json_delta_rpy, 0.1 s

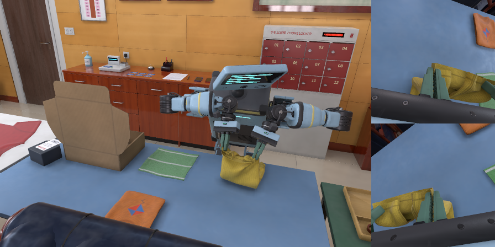R 534 6 951, 60 4 -80, -21 -96 -20, 4. L 562 148 952, 54 -27 -80, -19 -96 20, 3. Base. Camera 1572 163 1536, -87 -28 -41, -32 95 1

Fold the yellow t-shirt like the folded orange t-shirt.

{"right": {"position": {"x": -1.0, "y": 0.5, "z": 0.7}, "grip": 0.06}, "left": {"position": {"x": -1.2, "y": 0.3, "z": 0.4}, "grip": 0.00}}
